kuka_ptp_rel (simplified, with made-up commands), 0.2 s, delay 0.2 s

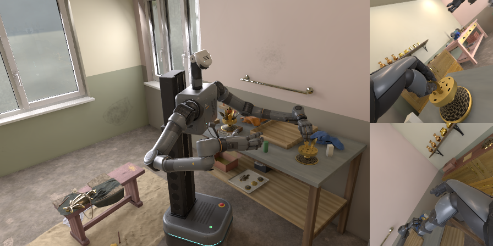R joints -22 51 36 111 -50 55 -154, 439 -343 365, 20 98 -6, 98 -20 -2, 96, tips 17 -10 123, 28 100 125, 6 105 125, -18 104 121. L joints 33 37 -18 59 -64 63 92, 664 168 118, 28 -52 -81, -28 76 -59, 0, tips 17 -39 123, 24 -54 124, 6 -53 124, -14 -42 56. Torso joints 574. Base. Camera 691 -1453 933, -42 81 -41, 90 43 -7

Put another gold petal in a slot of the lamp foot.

L: GRIP(5.6)
L: SET_thumb({thumb_x -0.3, thumb_y 3.2, thumb_z 0.5})
L: SET_index({index_x 0.1, index_y -2.3, index_z 0.2})
L: SET_middle({middle_x 0.0, middle_y -2.3, middle_z 0.2})
